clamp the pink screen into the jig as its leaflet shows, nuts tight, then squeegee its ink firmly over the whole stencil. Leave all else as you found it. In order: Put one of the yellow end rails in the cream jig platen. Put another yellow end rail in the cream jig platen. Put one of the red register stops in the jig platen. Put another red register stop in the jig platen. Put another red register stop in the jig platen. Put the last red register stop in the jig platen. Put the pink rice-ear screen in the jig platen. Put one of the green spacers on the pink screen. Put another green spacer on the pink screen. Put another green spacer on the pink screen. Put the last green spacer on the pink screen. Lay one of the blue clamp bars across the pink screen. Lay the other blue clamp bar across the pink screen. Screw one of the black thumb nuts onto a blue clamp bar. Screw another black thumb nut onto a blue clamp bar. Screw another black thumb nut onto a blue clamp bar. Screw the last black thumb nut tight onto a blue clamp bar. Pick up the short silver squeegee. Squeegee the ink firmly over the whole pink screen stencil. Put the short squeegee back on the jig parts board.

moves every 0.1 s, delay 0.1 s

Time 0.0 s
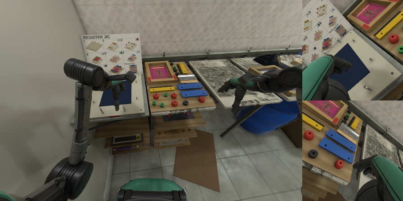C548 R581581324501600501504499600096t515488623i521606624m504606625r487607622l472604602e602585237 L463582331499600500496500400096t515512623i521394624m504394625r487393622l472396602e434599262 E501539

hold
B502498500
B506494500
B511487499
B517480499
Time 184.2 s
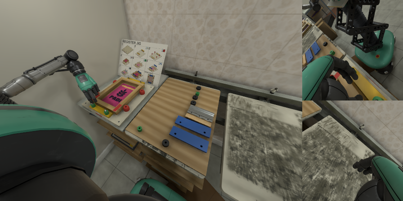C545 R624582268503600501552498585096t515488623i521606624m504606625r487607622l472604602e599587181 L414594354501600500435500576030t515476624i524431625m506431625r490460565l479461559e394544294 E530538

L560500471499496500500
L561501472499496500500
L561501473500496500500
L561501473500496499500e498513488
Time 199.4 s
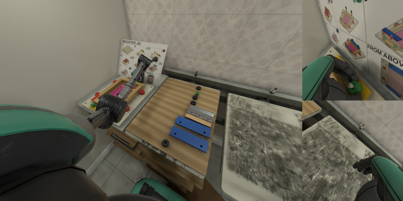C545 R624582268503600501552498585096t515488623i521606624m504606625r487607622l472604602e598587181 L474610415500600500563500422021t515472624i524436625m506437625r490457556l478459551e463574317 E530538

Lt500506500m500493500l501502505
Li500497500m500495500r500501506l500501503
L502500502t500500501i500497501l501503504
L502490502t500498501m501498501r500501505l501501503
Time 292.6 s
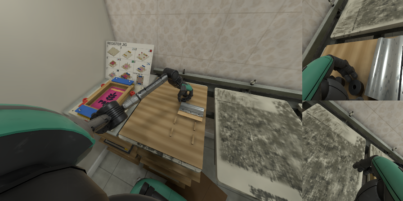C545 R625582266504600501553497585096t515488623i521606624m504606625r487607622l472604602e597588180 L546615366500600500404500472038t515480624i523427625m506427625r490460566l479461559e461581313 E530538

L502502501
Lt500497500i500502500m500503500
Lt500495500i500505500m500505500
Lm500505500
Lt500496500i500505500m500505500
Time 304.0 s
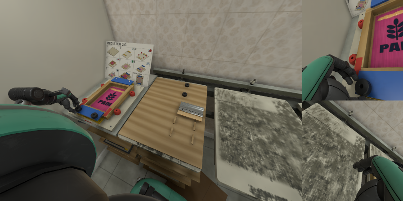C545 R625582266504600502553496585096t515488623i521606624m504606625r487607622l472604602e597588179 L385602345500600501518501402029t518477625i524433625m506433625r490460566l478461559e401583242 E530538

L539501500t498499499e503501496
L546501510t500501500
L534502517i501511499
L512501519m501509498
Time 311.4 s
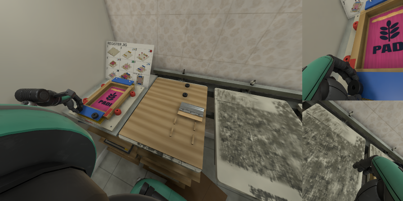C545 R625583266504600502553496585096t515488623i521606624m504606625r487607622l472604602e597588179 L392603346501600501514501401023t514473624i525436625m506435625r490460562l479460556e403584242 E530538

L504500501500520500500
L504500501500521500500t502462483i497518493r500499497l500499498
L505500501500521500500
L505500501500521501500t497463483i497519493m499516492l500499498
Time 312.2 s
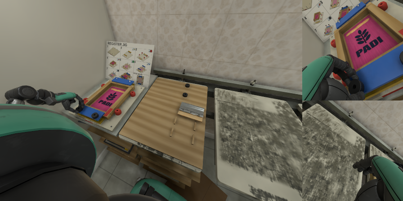C545 R625582266504600502553496585096t515488623i521606624m504606625r487607622l472604602e597588179 L392603346500600502464502407021t522472624i524435625m504438625r490458556l478459551e399580245 E530538

L505500501499508500500t492463484m502514493r500499499
L505500501500508500500
L505500501500508500500
L506500500499508500500t490463483r500499500
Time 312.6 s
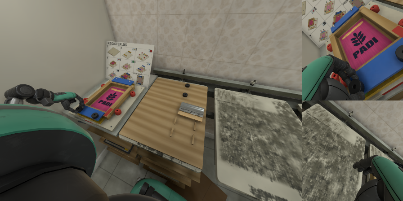C545 R625582266504600502553496585096t515488623i521606624m504606625r487607622l472604602e597588179 L391603346500600502455502411021t522472624i524435625m505437625r490458556l478458551e398580246 E530538

L506500500499509500500
L506500500499509500500
L506500500499509500500t489463483
L506500500499508500500
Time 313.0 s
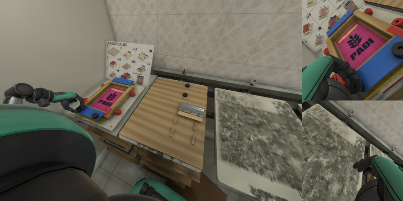C545 R625582266504600502553496585096t515488623i521606624m504606625r487607622l472604602e597588179 L391603346500600501447501415022t521472624i524435625m505437625r490457556l478458551e397579248 E530538

R503503499 L503500499500499500500t488463483
hold
hold
R503502501500500500500 Lt489464483
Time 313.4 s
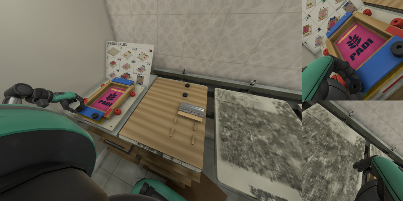C545 R625583266504600502553496585096t515488623i521606624m504606625r487607622l472604602e597588179 L391603346500600502447502415022t519472624i524434625m505436625r490457556l478458551e397579248 E530538

hold
Lt491468487i497516495m500513494
L504500501499493500500t496486496i499507498m500506498
L504499501499482500500t501500500i501500500m501500500
L503491501500482500500t502501500i500499500m500499500
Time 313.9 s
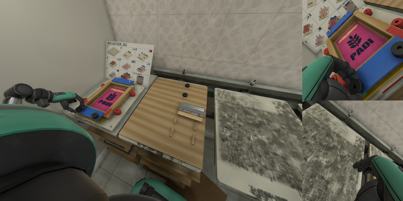C545 R625583266504600502553496585096t515488623i521606624m504606625r487607622l472604602e597588179 L391603346500600502450502413023t516473624i524434625m505436625r490457556l478458551e397579247 E530538

L504481501t502501500i500498500m500498500
L511471505500497501500t502501500i500497500m500498500
L522468510499498500500t500504500i500495500m500495500r500501502l500501501
L535475516t498507500i500493500m501492500r500502504l501502503
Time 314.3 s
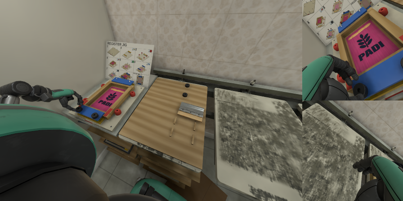C545 R625583266504600502553496585096t515488623i521606624m504606625r487607622l472604602e597588179 L393596346500600502465502406027t518475625i525432625m505434625r490457556l478458551e397579247 E530538

L546486520500499500500t498505500i499495500r500503505l501502506
L551495522500499501500t498502500r500501506l500500504
L550499521l500501503
L542500518499499500500t499500500r500500504l500500502
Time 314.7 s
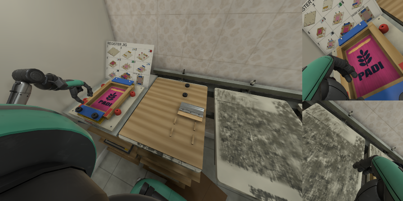C545 R625583266504600502553496585096t515488623i521606624m504606625r487607622l472604602e597588179 L409589353500600502467502406040t516481625i524426625m506426625r490460561l478460556e395576255 E530538

L533500513r500500502e498496510
L520500508r500500502l500500502
hold
L503501501
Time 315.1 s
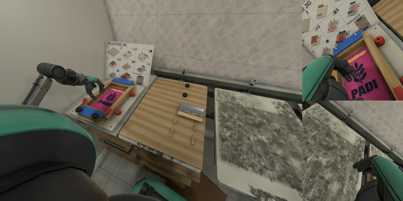C545 R625583266504600502553496585096t515488623i521606624m504606625r487607622l472604602e596588179 L422589358500600501468501405040t515481625i524425625m506426625r490459565l478460558e393574262 E530538

Ll501500501
hold
Le507512495
Le514521499
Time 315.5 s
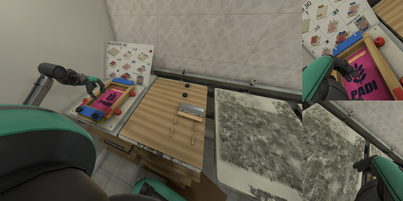C545 R625583266504600502553496585096t515488623i521606624m504606625r487607622l472604602e596588179 L422589358500600501468502405040t515481625i524425625m506426625r490459566l479461560e393574263 E530538

L502501502500500500500e519527502
Le521527503
L503501501e521524504
Le514516501
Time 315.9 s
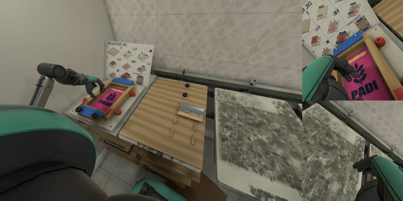C545 R625583266504600502553496585096t515488623i521606624m504606625r487607622l472604602e597588179 L422589358501600502468502405040t515481625i524425625m506426625r490459566l479460560e399581265 E530538

hold
hold
hold
L513500506
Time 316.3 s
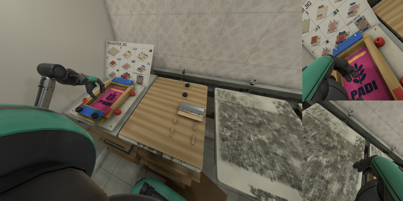C545 R625582266504600502553496585096t515488623i521606624m504606625r487607622l472604602e597588179 L422588358500600502468502405040t515481625i524425625m506426625r490459566l479460560e402585266 E530538

L526500511
L541499518500499500500
L551499522
L558499525499499500500
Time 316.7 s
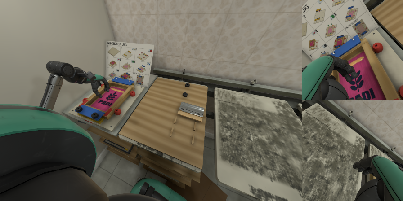C545 R625582266504600502553496585096t515488623i521606624m504606625r487607622l472604602e597588179 L431588361501600502468502405040t515481625i524425625m506426625r490459566l479460560e402583271 E530538

L561499526
L563498527500499500500
L565498528e512488535
L567498528500499499500e520493535
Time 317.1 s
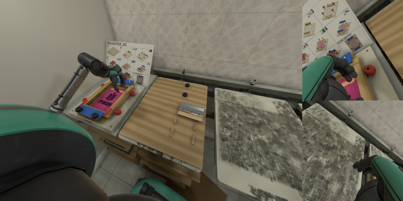C545 R625582266505600502553496585096t515488623i521606624m504606625r487607622l472604602e597588179 L453588370499600500470500405040t515481625i524425625m506426625r490459566l479460560e403575288 E530538

L567499527e528500533
L565500527500499498500
L565500526
L564500526
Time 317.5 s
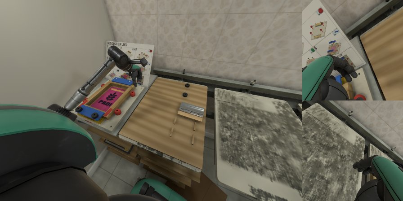C545 R625583266505600502553496585096t515488623i521606624m504606625r487607622l472604602e597588179 L477586380499600501472500404040t515481625i524425625m506426625r490459566l479460560e418572306 E530538

L563501526499499499500
L561502525
L557502523500499499500
L547502519
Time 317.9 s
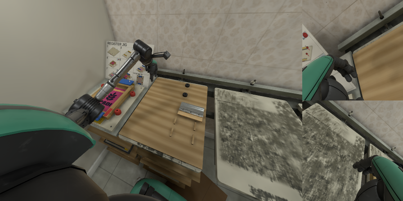C545 R625583266505600502553496585096t515488623i521606624m504606625r487607622l472604602e597588179 L501585390499600500473499404040t515481625i524425625m506426625r490459566l479460560e441572317 E530538

L535502514
L521502508
L510502504
hold
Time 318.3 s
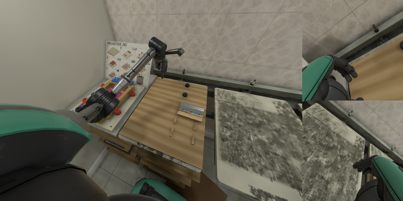C545 R625583266504600502553496585096t515488623i521606624m504606625r487607622l472604602e596588179 L515585395499600500473500404040t515481625i524425625m506426625r490459566l479460560e455570320 E530538

hold
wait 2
L502504502
hold
hold
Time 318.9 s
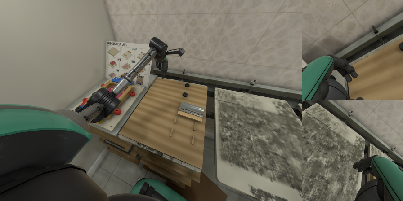C545 R625583266504600502553496585096t515488623i521606624m504606625r487607622l472604602e596588179 L516585395500600501473501404040t515481625i524425625m506426625r490459566l479460560e455570320 E530538

hold
B500500499
B500503490
B499508474
L502503502 B499513455
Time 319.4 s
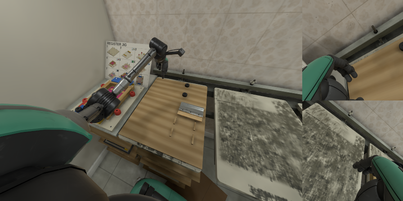C545 R625583266504600502553496585096t515488623i521606624m504606625r487607622l472604602e596588179 L515585395500600501473501404040t515481625i524425625m506426625r490459566l479460560e455570320 E530538

B499517441
B499520434
B499520433
B499518439
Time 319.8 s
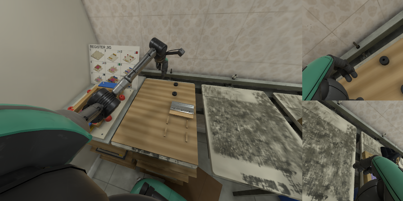C545 R625583266504600502553496585096t515488623i521606624m504606625r487607622l472604602e596588179 L515585395500600501473500404040t515481625i524425625m506426625r490459566l479460560e455570320 E530538

B499514451
B499509469
B500503487
hold
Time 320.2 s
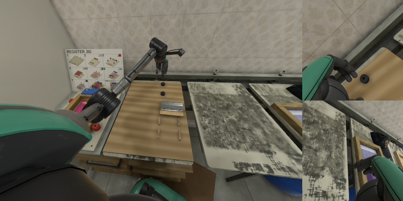C545 R625582266504600502553496585096t515488623i521606624m504606625r487607622l472604602e597588179 L516585395500600500473500404040t515481625i524425625m506426625r490459566l479460560e456570320 E530538

hold
hold
hold
R502502500500500500500 L502500501500500500500
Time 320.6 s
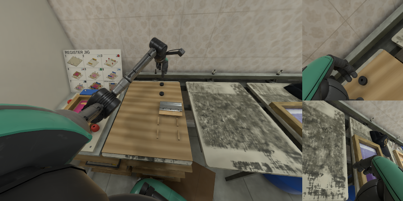C545 R625583266504600502553496585096t515488623i521606624m504606625r487607622l472604602e596588179 L515585395500600501473500404040t515481625i524425625m506426625r490459566l479460560e455570320 E530538

E511500
L503501501 E534500
E556500
E562500
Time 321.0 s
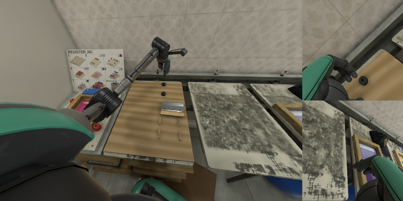C545 R626583261505600502556496582096t515488623i521606624m504606625r487607622l472604602e594588175 L522585394500600501470501405040t515481625i524425625m506426625r490459566l479460560e459570321 E532538

E547500
hold
R502502500
hold
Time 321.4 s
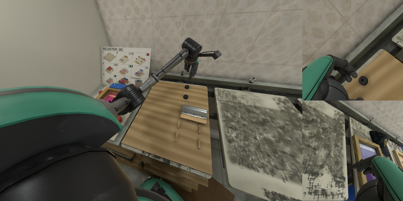C544 R630583232505600501573496569096t515488623i521606624m504606625r487607622l472604602e581589155 L556585385500600501450501413040t515481625i524425625m506426625r490459566l479460560e479570327 E544538

hold
hold
hold
L503507510500498500500t500498500i500501500m500501500
L505512521500495500500t500499500
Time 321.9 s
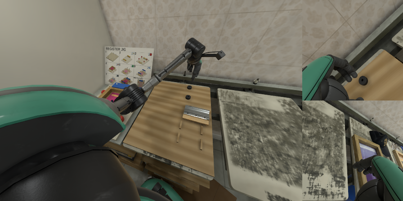C544 R630583231505600501573496568096t515488623i521606624m504606625r487607622l472604602e580589154 L558585384500600501449501414040t515481625i524425625m506426625r490459566l479460560e480570327 E545538

L507517534499491500500
L508520539499490500500
L507525535499491500500
L506529525500493500500
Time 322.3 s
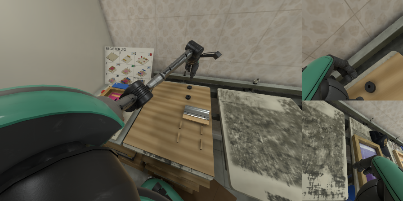C544 R630583231505600501573496568096t515488623i521606624m504606625r487607622l472604602e580589154 L559591397500600500459500409038t515480625i524426625m506427625r490459566l479460560e486566327 E545538

L505531514
L503532506
L503531501
L503527501
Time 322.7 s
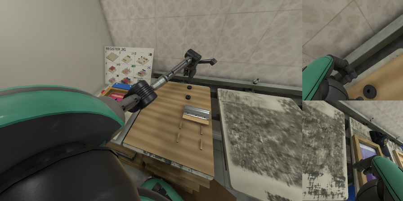C544 R630583231505600501573496568096t515488623i521606624m504606625r487607622l472604602e580589154 L560603402499600500463500407038t515480625i524426625m506427625r490459566l479460560e490566326 E545538

L503517501
hold
hold
hold
hold
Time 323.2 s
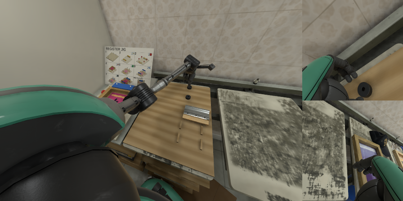C544 R630583231505600501573496568096t515488623i521606624m504606625r487607622l472604602e580589154 L560608402500600500463500407038t515480625i524426625m506427625r490459566l479460560e490568325 E545538

L503503502
L504506501
L506512499499500500500
L506516499
L505517500
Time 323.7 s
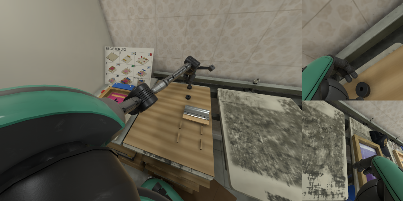C544 R630583231505600501573496568096t515488623i521606624m504606625r487607622l472604602e580589154 L561610401500600500463500407038t515480625i524426625m506427625r490459566l479460560e491569324 E545538

L505515500
L504514500
L503511501
hold
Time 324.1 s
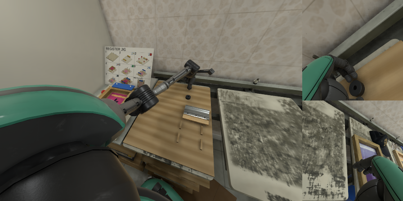C544 R630583231505600501573496568096t515488623i521606624m504606625r487607622l472604602e580589154 L562615401500600500463500407038t515480625i524426625m506427625r490459566l479460560e492570323 E545538

hold
hold
Lt500497500i500503500m500503500
Lt500495500i500505500m500505500
Lt500495500i500505500m500505500
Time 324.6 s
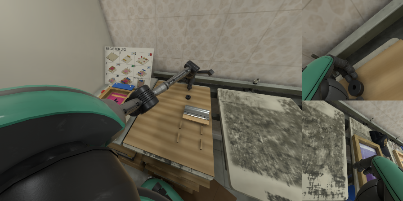C544 R630583231505600501573496568096t515488623i521606624m504606625r487607622l472604602e580589154 L561615401500600500463500407036t515479625i524428625m506428625r490459566l479460560e492570323 E545538

Lt500495500i500505500m500505500
Lt499495500i500505500m500505500
Lt499500500i500505500m500506500
Lt501486496i499506498m500506497r500500499l500500499
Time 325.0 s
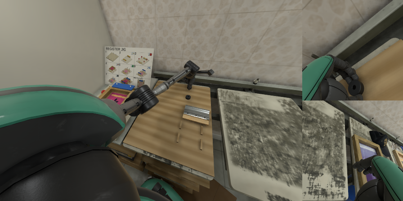C544 R630583231505600501573496568096t515488623i521606624m504606625r487607622l472604602e580589154 L561615401500600500463500407027t515475625i524433626m506434626r490459566l479460560e492570323 E545538

Lt503471490i498512496m500511494r500500497l500500497
L503502502t505460483i498516494m499516492
L503491501t504463484i498517494r500500497l501500497
L503478501i497519493m499518492r500500497l501499498
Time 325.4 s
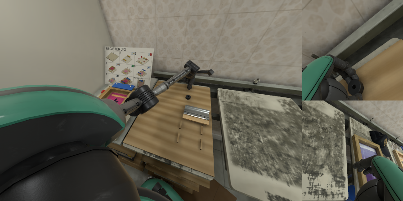C544 R630583231505600501573496568096t515488623i521606624m504606625r487607622l472604602e580589154 L561615401500600500463500407023t516472624i524434625m506435625r490460563l479460557e492570323 E545538

L502466501l501499498
L498461500r500500497l500500498
L486461496500497500500
L471468491500495500500r500499497l500500498e451508511
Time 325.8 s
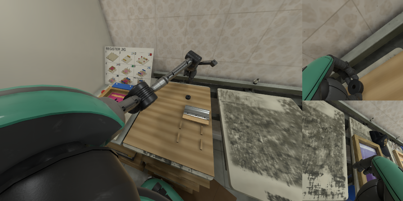C544 R630583231505600501573496568096t515488623i521606624m504606625r487607622l472604602e580589154 L560600401500600500464500407022t516472624i524434625m505435625r490460560l479460554e490567325 E545538

L456482486500493501500
L446494483499491501500
L440502483499490501500r499499498l500499498
L439502484499490501500
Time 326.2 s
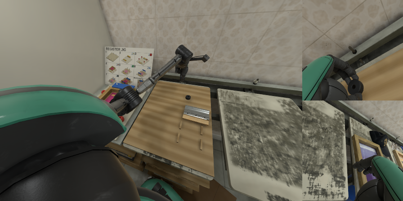C544 R630583231505600501573496568096t515488623i521606624m504606625r487607622l472604602e580589154 L541593395500600501474501403022t516472624i524434625m505435625r490459558l479460553e474572328 E545538

L439502486499489501500
L439502489499489501500
L439503492499489501500
L439502495499488501500
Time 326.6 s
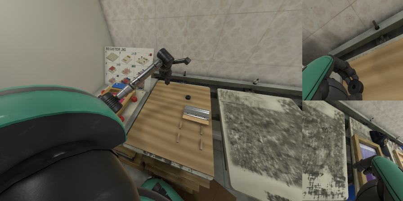C544 R630583231505600501573496568096t515488623i521606624m504606625r487607622l472604602e580589154 L516593390500600501489501401022t516472624i524434625m505435625r490458556l478459551e451576325 E545538

L440502500499488500500
L440501504499488500500
L440501509499488501500
L439500514499487502500
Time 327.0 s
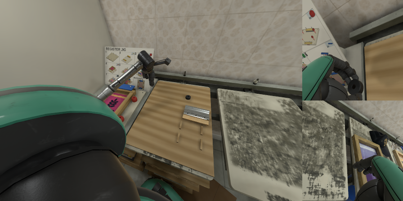C544 R630583231505600501573496568096t515488623i521606624m504606625r487607622l472604602e580589154 L490594391501600500505500400022t516472624i524434625m505435625r490458556l478459551e431573319 E545538

L439501518499487502500
L440501521500487501500
L444504522500487501500e485505482
L450507522500488501500e489504487
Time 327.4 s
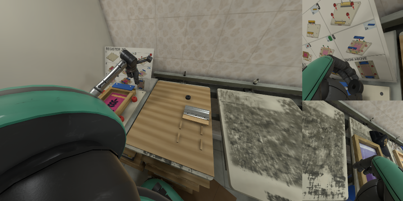C544 R630583231505600501573496568096t515488623i521606624m504606625r487607622l472604602e580589154 L465593398501600500522500403022t516472624i524434625m505435625r490458556l478459551e422572313 E545538

L467514516500492501500e493506488
L484520509500496501500
L496516503
hold
